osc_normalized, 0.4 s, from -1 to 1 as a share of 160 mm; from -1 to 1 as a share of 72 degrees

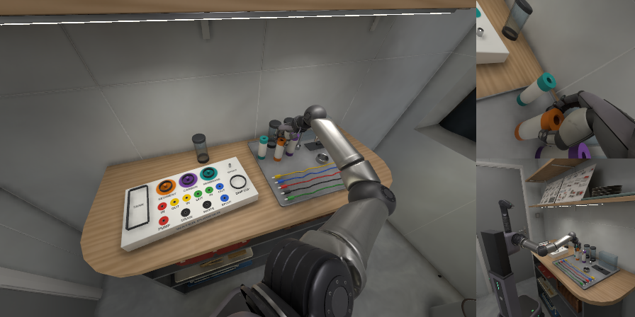R 390 -576 961, 1 0 -100, 99 -15 1, 30, tips 13 17 104, 20 59 105, 6 61 105, -8 34 52. Base. Head -43 45. Camera 110 -58 1411, 52 -48 -70, -68 -74 0

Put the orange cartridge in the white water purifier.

[0.056, 0.365, 0.211, 0.001, 0.000, 0.036, 0.63, 0.000, 0.000, 0.000, 0.000, 0.000, 0.000, 0.000, 0.000, 0.000, 0.000, 0.000, -0.010, 0.000, 0.000, 0.000, 0.000, 0.000]
